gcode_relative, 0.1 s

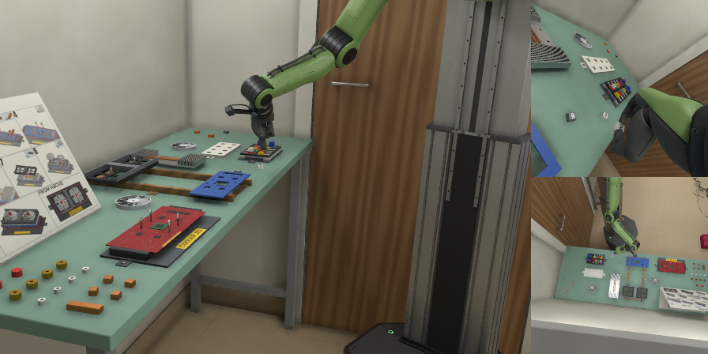R 263 -468 79, -23 8 -97, -71 -69 11, 6, tips 17 32 107, 18 60 108, 7 45 63, -10 43 55. Base. Camera 1439 574 454, -72 -63 -28, -67 75 3

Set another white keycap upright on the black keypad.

G91 G1 X0.0 Y0.0 Z0.0 A0.0 B0.0 C0.0 S0.0
M100 (base) -6.9 0.0 0.0
